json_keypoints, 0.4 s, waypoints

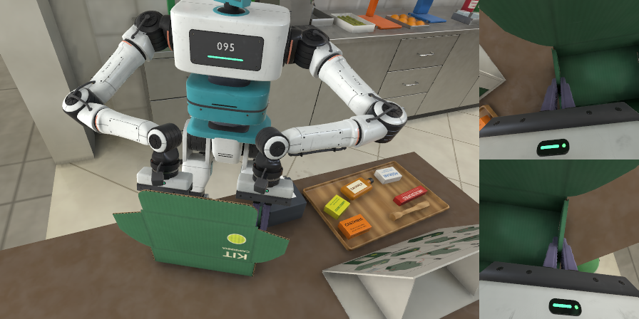R 499 -94 840, 31 0 -95, -1 -100 0, 9. L 505 152 869, 31 0 -95, -1 -100 0, 9. Base. Camera 924 121 1502, -74 -5 -67, -13 99 6
{"right": {"points": [461.9, -93.6, 954.2, 499.2, -79.2, 840.1, 499.0, -107.9, 840.0]}, "left": {"points": [467.6, 152.3, 983.5, 504.6, 137.5, 869.4, 504.8, 166.2, 869.3]}, "base": [0.0, 0.0, 0.000]}

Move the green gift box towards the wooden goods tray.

{"right": {"points": [461.1, -95.6, 942.0, 498.9, -85.0, 828.1, 498.8, -105.0, 828.0]}, "left": {"points": [466.7, 152.1, 969.7, 503.5, 142.6, 855.5, 503.6, 162.6, 855.6]}}
